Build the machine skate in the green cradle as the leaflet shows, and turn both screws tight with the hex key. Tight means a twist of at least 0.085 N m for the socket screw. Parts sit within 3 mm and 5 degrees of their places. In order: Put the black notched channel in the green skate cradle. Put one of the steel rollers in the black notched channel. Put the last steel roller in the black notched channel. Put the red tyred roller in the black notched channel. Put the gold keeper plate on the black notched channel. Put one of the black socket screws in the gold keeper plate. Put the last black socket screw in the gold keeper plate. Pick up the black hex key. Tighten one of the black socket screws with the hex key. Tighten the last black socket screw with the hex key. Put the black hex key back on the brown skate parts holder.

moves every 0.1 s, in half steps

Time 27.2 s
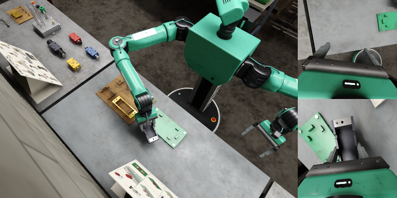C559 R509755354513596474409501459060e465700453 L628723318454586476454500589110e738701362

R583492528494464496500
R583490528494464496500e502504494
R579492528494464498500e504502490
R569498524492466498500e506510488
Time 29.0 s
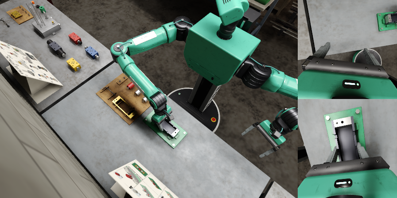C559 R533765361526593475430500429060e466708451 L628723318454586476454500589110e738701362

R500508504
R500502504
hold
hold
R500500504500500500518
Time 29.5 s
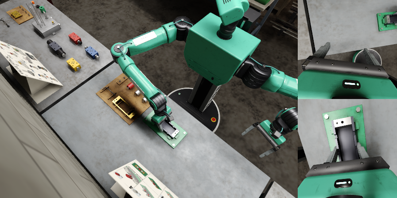C559 R533767361526593475430500429060e467709451 L628723318454586476454500589110e738701362

hold
hold
hold
R496490506
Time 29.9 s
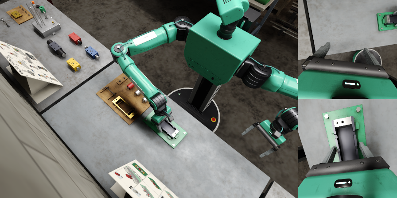C559 R533767361526593475430500428078e467709451 L628723318454586476454500589110e738701362

R490470512
R479454530502500502500
R465448555502500504500
R452454575502500504479e472466575
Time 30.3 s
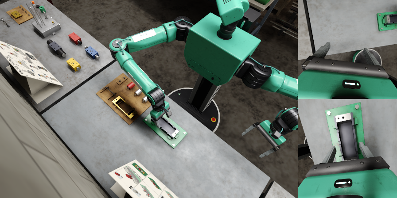C559 R528759367525594475430500429078e464705457 L628723318454586476454500589110e738701362

R448468587e474476589
R446478589504500502500e478484594
R448486591e484486596
R446488591504500502500
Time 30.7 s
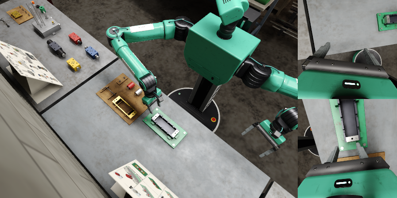C559 R517754385523594477430500429057e458700478 L628723318454586476454500589110e738702362

R446488593
R446490593504500502500
R448496593
R458508575502500502500
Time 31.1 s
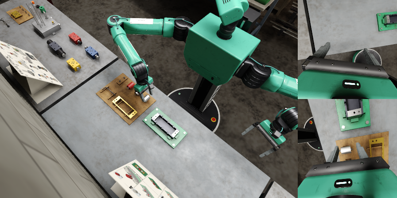C559 R505752404522595478430500429057e458699501 L628723318454586476454500589110e738702362

R475526549502500502500
R489528524
hold
hold
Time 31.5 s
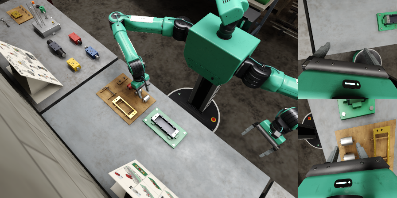C559 R502757410521595479430500429057e459701509 L628723318454586476454500589110e738702361

hold
hold
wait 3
R502500500
hold
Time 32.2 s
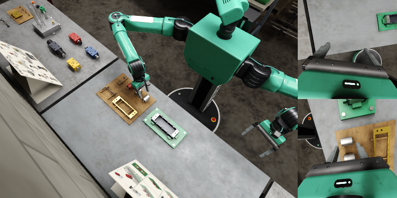C559 R502757410521596479430500429057e459701508 L628723318454586476454500589110e738702361

hold
hold
R506514500
R510530496500500502500e498508486
R512534494e496508488
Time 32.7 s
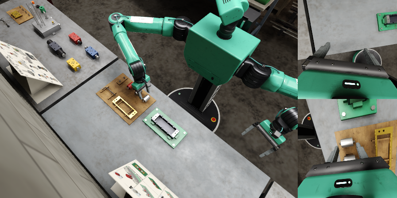C559 R503760410521596479430500429057e459702507 L628723318454586476454500589110e738701362

R510528496e498508488
R506516498
hold
hold
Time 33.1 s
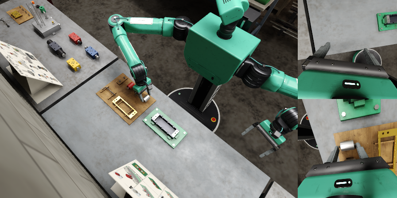C559 R504764409520596479430500429057e459703505 L628723318454586476454500589110e738701362

R500498502498500500460
R500500502498500500460
R500500502500500500460
R500500502500500500490
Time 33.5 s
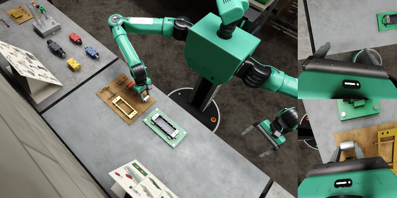C559 R504764409520596479430499429043e459703506 L628723318454586476454500589110e738701362

R500500502500500500490
R500500502500500500490
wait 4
R502478502
R502454500
R510438488
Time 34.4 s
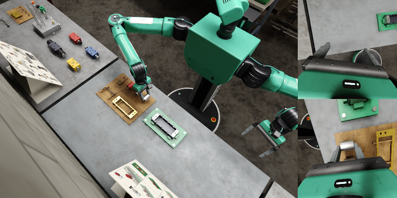C559 R504760408520596479430499429043e459702505 L628723318454586476454500589110e738701362

R523436470
R539448443
R552466421e494482392
R560484409e501486378
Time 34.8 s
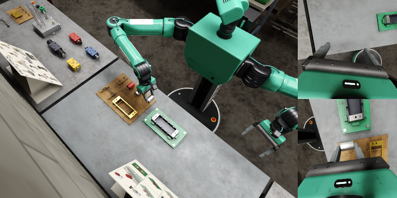C559 R511750397520596479430500429043e458698490 L628723318454586476454500589110e738701362

R560492407e509492378
R562494409e517498380
R560494411e523502384
R560496409e530502389
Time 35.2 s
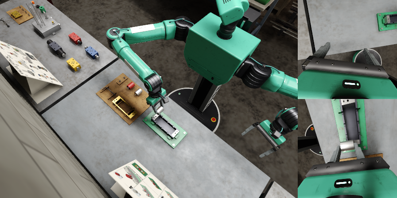C559 R524749377520596480430500429043e461697465 L628723318454586476454500589110e738701362

R560498409500500498500e534500395
R558500413e540502399
R552504421e542504413
R535518447e529510443
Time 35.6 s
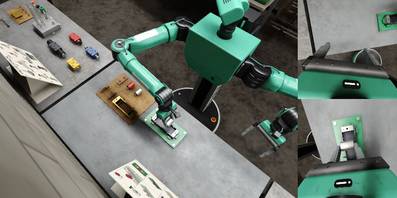C559 R537750358521596481430501429043e470697443 L628723318454586476454500589110e738701362

R517528474
R504522494
hold
hold
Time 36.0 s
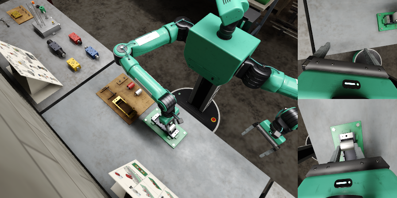C559 R539755355521596480430500429043e472699439 L628723318454586476454500589110e738702361

hold
R498504502
R498512502500498498500
R498516502
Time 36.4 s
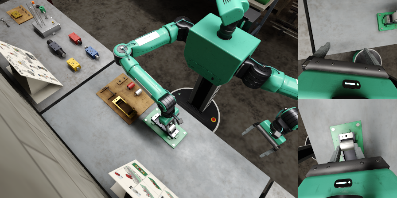C559 R539756354521596480430501428043e472700439 L628723318454586476454500589110e738702362

R498516502
R500516502
R502514504
R500508504
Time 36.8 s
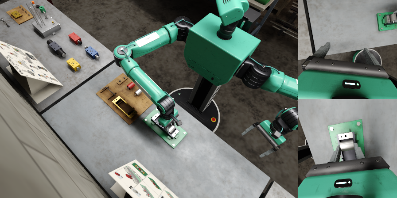C559 R539760354522596480430501428043e472703439 L628723318454586476454500589110e738702362

R500504502500500500514
hold
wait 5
R500498504
hold
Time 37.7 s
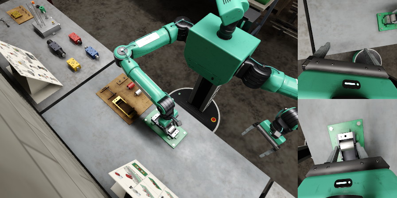C559 R539761354522596481430501428057e472703439 L628723318454586476454500589110e738702362

R500498504
R500498504
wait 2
R494476510498500500500
R486454520
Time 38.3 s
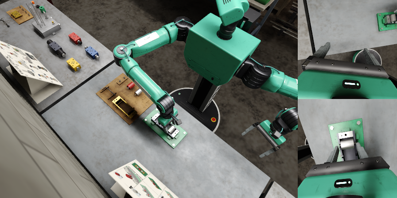C559 R538758356522596480430501428057e471702440 L628723318454586476454500589110e738702362

R467448543
R452456569
R440472585
R438488589
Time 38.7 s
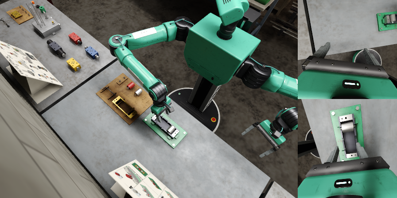C559 R527750370522595479430500428057e464698455 L628723318454586476454500589110e738702362

R438496591500500500500e468494605
R438500591
R438500591500500500500
R438502591
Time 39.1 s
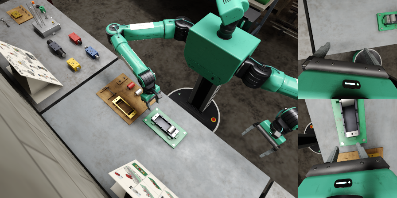C559 R514751388522595479430500428057e458698478 L628723318454586476454500589110e738702362

R438500591500500500500
R438500591
R438500593500500500500e509500618
R438502591e515496616
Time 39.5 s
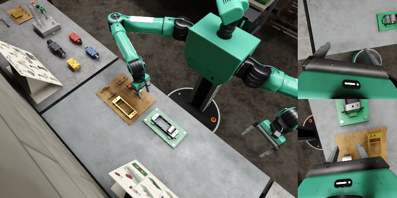C559 R501751407522595478430500428057e458699504 L628723318454586476454500589110e738701362

R440506589e522496611
R444512585500500500500
R461524561
R479534534
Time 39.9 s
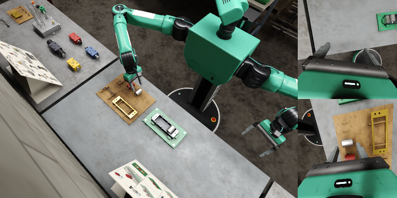C559 R490755422522595477430499428057e463699525 L628723318454586476454500589110e738702361

R494524514
R500508504
hold
hold
R500498502
